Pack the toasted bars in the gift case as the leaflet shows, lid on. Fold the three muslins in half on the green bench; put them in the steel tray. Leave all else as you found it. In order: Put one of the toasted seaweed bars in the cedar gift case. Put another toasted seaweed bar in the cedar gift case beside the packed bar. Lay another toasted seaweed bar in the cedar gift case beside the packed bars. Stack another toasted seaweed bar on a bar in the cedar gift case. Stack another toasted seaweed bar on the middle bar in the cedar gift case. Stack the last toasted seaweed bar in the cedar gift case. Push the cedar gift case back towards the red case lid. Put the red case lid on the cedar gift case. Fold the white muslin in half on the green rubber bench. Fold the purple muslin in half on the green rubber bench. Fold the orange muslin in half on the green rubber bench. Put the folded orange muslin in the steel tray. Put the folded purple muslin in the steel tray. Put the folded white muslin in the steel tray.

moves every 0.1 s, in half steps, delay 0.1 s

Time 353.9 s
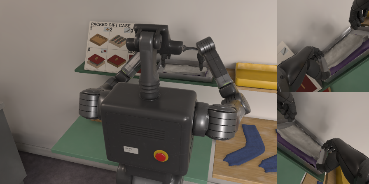C530 R581650577508596527519472594059t515510624i521584626m504584625r487584622l472586609e601660486 L535650591508596526461527412059t515490624i521416625m504416626r487416621l472414609e465658530

R492488471 L491490473
R493490475 L491492475
R494494481 L492492481
R498496488 L496494487
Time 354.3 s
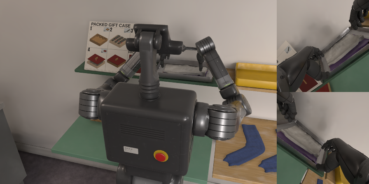C530 R580648572508596527519472594059t515510624i521584626m504584625r487584622l472586609e602660486 L533648586508596526462527412059t515490624i521416625m504416626r487416621l472414609e464658530

R499496492
L501498496
hold
L499498496
hold
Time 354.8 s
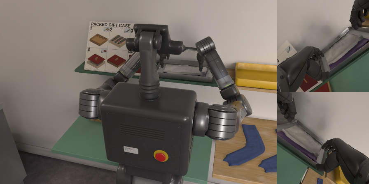C530 R580648571508596527519472594059t515510624i521584626m504584625r487584622l472586609e602661485 L533648585508596526462527412059t515490624i521416625m504416626r487416621l472414609e464659529

hold
hold
R497498494t500498500i500502500m500502500r500502500l500502500 L499498494t500502500i500498500m500498500r500498500l500498500
R497498490502500498500t500492500i500507500m500508500r500508500l500506498 L495498489502500498500t500508500i500493500m500492500r500492500l500496499
R497498479504500499500t500487500i500513500m500513500r500513500l500510497 L492498481506500499500t500513500i500487500m500487500r500487500l500492497e484508498
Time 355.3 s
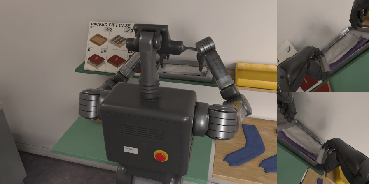C530 R579648570508596527519472594059t515510624i521584626m504584625r487585622l472587609e602661485 L533648585508596526461527412059t515490624i521416625m504416626r487416621l472413609e463659529

R494500471506500499500t500483500i500516500m500517500r500514500l500513494 L489500474508500497500t500516500i500484500m500484500r500487500l500488495
R492500467508500497500t500484498i500512499m500516500r500513500l500513494 L488500468508500497500t500516499i500488500m501484500r500484500l500488495
R493500463508500497500i500509498r500509500 L484500466508500497500i500492499r500489500
R493500463508500497500r500507499 L484500464508500497500i500496499l500495497
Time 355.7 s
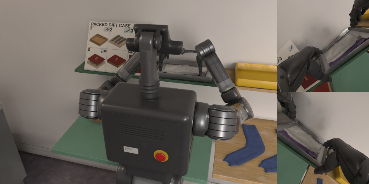C530 R578648566510595531518468593095t515492624i521602625m504602625r487600622l472599605e604664483 L531648581510595531462532413094t515508624i521398625m504399626r487400622l472401605e460662529

R493500463508500497500e519516478 L484500464508500497500m500499499
R493502463508500497500e517516478 L484500464508500497500
R493500461508500497500 L486500466510500497500
R493502461508498497500 L486502464510500497500
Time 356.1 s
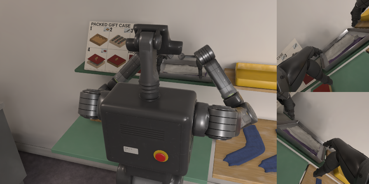C530 R577648559512592537517462591096t515488623i521603625m504607625r487607621l472605602e607667478 L528648574512592536463538415096t515512623i521395624m504394625r487393622l473399604e456666527

R493500463508498497500 L484500464508500497500
R493500463508500497500 L484500464508500497500
R493500463508500497500 L484500466508500497500
R493502461508500497500 L486502464508500499500
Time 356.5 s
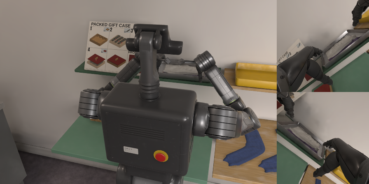C530 R576649552513590542516456588096t515488623i521604625m504607625r487607621l472605602e609671474 L526649568514589543464545418096t515512623i521395624m504394625r487393622l473399604e452669524

R493500463510500497500 L486500464508500499500
R492500465508500497500 L486502468508500497500
R494500469506500499500 L487500472508500497500
R495500477504500499500 L491500479506500499500
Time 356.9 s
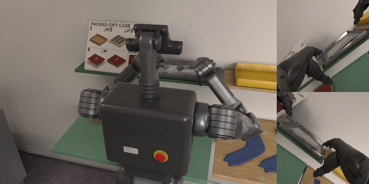C530 R575649545515586548515450585096t515488623i521604625m504607625r487607621l472605602e610675470 L523649561515586548465550421096t515512623i521395624m504394625r487393622l473399604e448673522

R496500485504500499500 L494498485
hold
L499500496500500500500
R500498498
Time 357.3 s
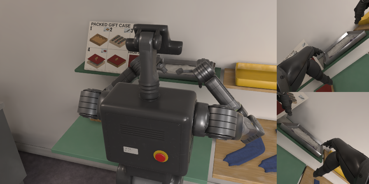C530 R574649542516585551515447584096t515488623i521604625m504607625r487607621l472605602e611676468 L522649558516585550465553422096t515512623i521395624m504394625r487393622l473399604e447674521

hold
hold
hold
hold
